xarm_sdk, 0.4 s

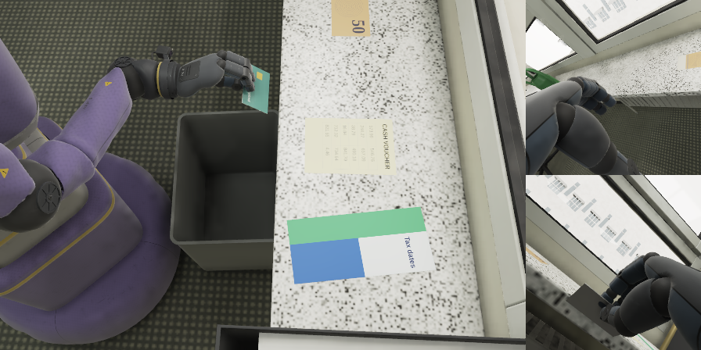R 466 -302 756, 56 -57 -60, 42 -43 80, 0, tips 17 33 105, 26 43 106, 7 43 106. L 527 -22 1007, 0 0 -100, -100 0 0, 83, tips 17 11 104, 26 -92 107, 7 -92 107. Camera 188 -694 1417, 25 33 -91, 74 -67 -4
right.set_servo_cartesian([466.1, -302.1, 755.9, 126.9, 0.0, 44.6])
right.set_gripper_position(0)
right.move_thumb(17.1, 33.2, 104.6)
right.move_index(26.3, 43.5, 105.9)
right.move_middle(7.2, 43.5, 105.9)
left.set_servo_cartesian([526.6, -22.0, 1007.0, 179.9, 0.1, -89.9])
left.set_gripper_position(850)
left.move_thumb(16.8, 10.8, 104.2)
left.move_index(26.3, -91.8, 106.6)
left.move_middle(7.2, -91.8, 106.6)

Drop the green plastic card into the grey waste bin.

right.set_servo_cartesian([458.1, -292.7, 755.7, 131.7, 0.1, 44.9])
right.move_thumb(20.1, 58.0, 91.5)
right.move_index(26.3, 24.8, 93.4)
right.move_middle(7.2, 33.0, 100.3)
left.set_servo_cartesian([526.7, -22.1, 1007.0, 180.0, 0.1, -89.9])
